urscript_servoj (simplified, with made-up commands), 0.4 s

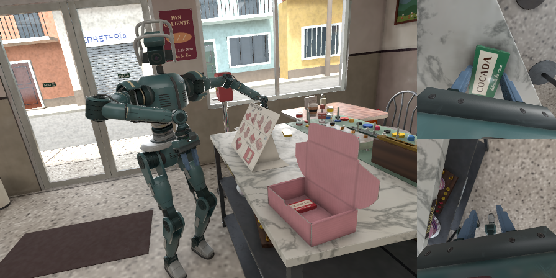R joints 95 48 -109 112 -101 69 -115, 454 -189 127, 17 2 -98, 3 -100 -2, 41. L joints 88 100 -127 63 -70 56 -33, 186 725 17, 0 0 -100, -18 98 0, 57. Torso joints 442. Base. Camera 1212 -749 530, -72 63 -30, 68 72 -11
right: servoj([1.6610, 0.8326, -1.8963, 1.9515, -1.7675, 1.2112, -2.0109])
right: rq_move(161)
left: servoj([1.5434, 1.7404, -2.2171, 1.0954, -1.2146, 0.9835, -0.5692])
left: rq_move(122)
set_torso([0.442])
set_base([0.000, 0.000, 0.0000])

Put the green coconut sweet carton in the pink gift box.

right: servoj([1.6605, 0.8317, -1.8963, 1.9496, -1.7670, 1.2108, -2.0119])
left: servoj([1.5055, 1.8112, -1.8774, 1.3489, -1.4682, 1.2116, -0.5450])
left: rq_move(128)
set_base([0.000, 0.000, -0.0001])
